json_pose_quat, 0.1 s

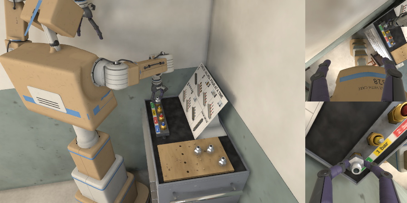R 443 -256 63, 0 0 -100, -94 34 0, 29, tips 0 -23 145, 0 23 146. L 296 60 535, 0 0 -100, 0 -100 0, 126, tips 0 75 146, 0 -74 147. Base. Camera -552 -729 941, 69 36 -63, 42 -91 -6
{"right": {"position": [0.443, -0.256, 0.063], "rotation": [0.003, -0.573, 0.819, 0.000], "gripper": 0.029, "thumb": [0.000, -0.023, 0.145], "index": [0.000, 0.023, 0.146]}, "left": {"position": [0.296, 0.060, 0.535], "rotation": [0.001, -1.000, 0.000, 0.001], "gripper": 0.126, "thumb": [0.000, 0.075, 0.146], "index": [0.000, -0.074, 0.147]}, "base": [0.000, 0.000, 0.000]}

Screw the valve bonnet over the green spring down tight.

{"right": {"position": [0.442, -0.256, 0.062], "rotation": [0.001, -0.354, 0.935, 0.002], "gripper": 0.014, "thumb": [0.000, 0.006, 0.132], "index": [0.000, -0.018, 0.124]}, "left": {"rotation": [0.000, -1.000, 0.000, 0.000]}}
